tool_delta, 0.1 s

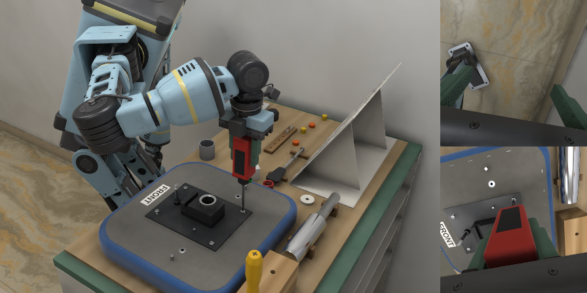R 54 575 854, 0 100 -1, 83 0 -55, 42. L -304 1308 1660, -3 100 9, 56 -6 83, 110. Base. Camera 1648, 0 54 84, 100 0 0

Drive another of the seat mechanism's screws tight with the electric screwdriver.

R499500510501500501490 L500500500500500500500
